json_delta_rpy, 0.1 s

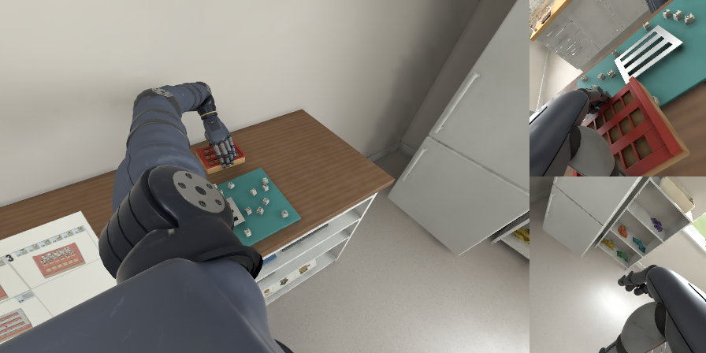R 485 -198 471, 0 0 -100, 100 0 0, 96, tips 15 -12 123, 21 106 124, 4 106 125, -13 107 122, -28 104 102. L 263 691 101, 0 0 -100, -1 100 0, 96, tips 15 10 122, 21 -115 118, 4 -113 122, -12 -113 118, -28 -108 99. Base. Head 59 47. Camera 90 69 653, 35 58 -73, 85 -52 0

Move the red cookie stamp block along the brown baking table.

{"left": {"grip": 0.98}, "base": {"forward": 29.4, "left": 0.0, "turn_left": 0.0}}
